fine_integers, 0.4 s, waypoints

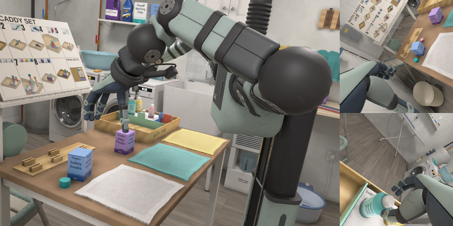R 452 -660 143, 1 -3 -100, 76 -65 2, 41, tips 12 12 105, 20 66 105, 5 66 106, -8 34 55. L 409 275 285, 0 0 -100, -76 64 0, 81, tips 13 10 103, 18 -89 104, 3 -89 105, -11 -90 102. Base. Camera 309 889 480, -4 -97 -25, -99 1 12
45244,-65978,14284,28265,13065,-56,4097,1217,1243,10460,2004,6591,10548,506,6608,10561,-828,3358,5544,40860,27486,28499,-13248,28477,49,8060,1261,1029,10332,1774,-8899,10427,337,-8948,10526,-1056,-9013,10209,0,0,0

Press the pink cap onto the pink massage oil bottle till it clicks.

45558,-63579,17303,28330,13538,8,4343,1230,1185,10440,2005,6736,10547,506,6690,10561,-830,3357,5555,40865,27501,28493,-13252,28484,20,8060,1261,1027,10332,1774,-8898,10427,337,-8947,10526,-1056,-9013,10209,5,-12,0
